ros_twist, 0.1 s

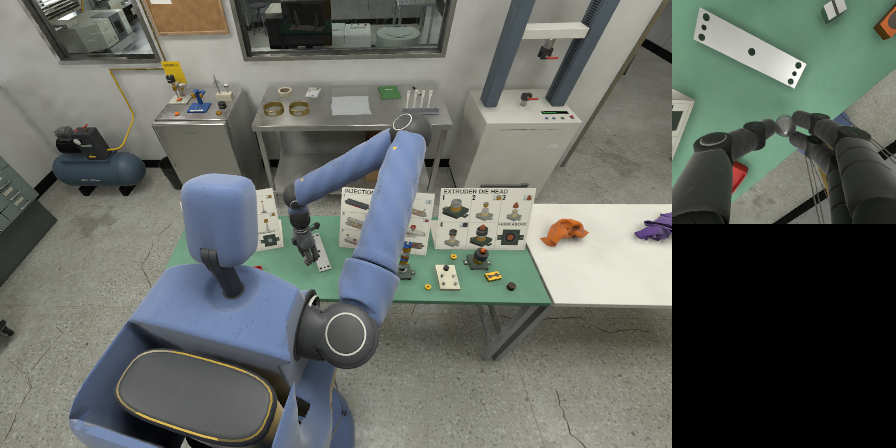R 527 53 925, 0 0 -100, -59 -81 0, 18, tips 0 -21 176, 15 20 178, -15 18 177. Base. Camera -201 -302 2012, 64 19 -74, 25 -97 -3

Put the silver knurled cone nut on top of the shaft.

twist: {linear: {x: 0.045, y: -0.216, z: 0.085}, angular: {x: 0.00, y: 0.01, z: 0.62}}
gripper: {position: 0.003}
thumb: {thumb_x: 0.000, thumb_y: 0.000, thumb_z: 0.000}
index: {index_x: 0.000, index_y: 0.000, index_z: 0.000}
middle: {middle_x: 0.000, middle_y: 0.000, middle_z: 0.000}
cmd_vel: {linear: {x: 0.000, y: 0.000}, angular: {z: 0.00}}
